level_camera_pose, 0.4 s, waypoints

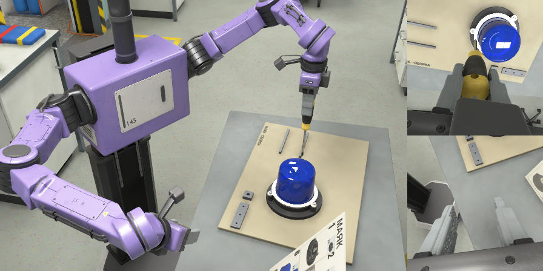R -69 782 661, 36 71 61, 86 0 -50, 50. L 271 705 1028, 1 100 -2, -34 -1 -94, 32. Base. Camera 1864, -2 61 79, 100 3 0
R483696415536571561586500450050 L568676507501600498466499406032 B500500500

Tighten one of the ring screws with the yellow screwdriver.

L569693508499600499469499405000
